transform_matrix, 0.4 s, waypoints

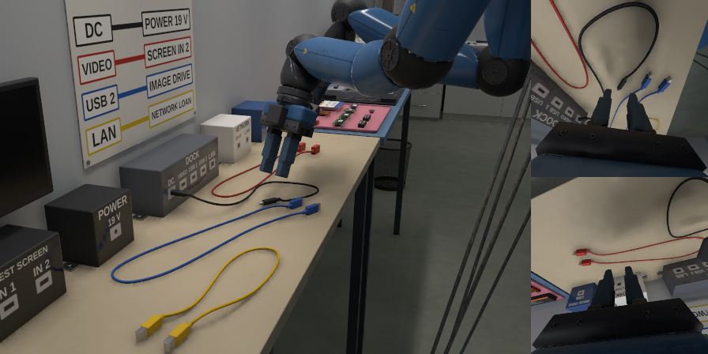R 458 -313 133, 38 -5 -92, 13 99 0, 22. L 462 -79 66, 16 36 -92, -91 42 0, 30. Base. Camera 163 863 389, 30 -90 -33, -95 -32 0
right matrix: -0.917 0.131 0.378 0.458 0.122 0.991 -0.049 -0.313 -0.381 0.002 -0.925 0.133; gripper: 0.022
left matrix: -0.389 -0.907 0.163 0.462 -0.834 0.422 0.356 -0.079 -0.392 0.003 -0.920 0.066; gripper: 0.030
base: 0.000 0.000 0.000

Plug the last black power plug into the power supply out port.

right matrix: -0.916 0.131 0.378 0.458 0.122 0.991 -0.049 -0.313 -0.381 0.001 -0.925 0.133
left matrix: -0.592 -0.766 0.250 0.461 -0.707 0.643 0.295 -0.067 -0.386 -0.002 -0.922 0.031
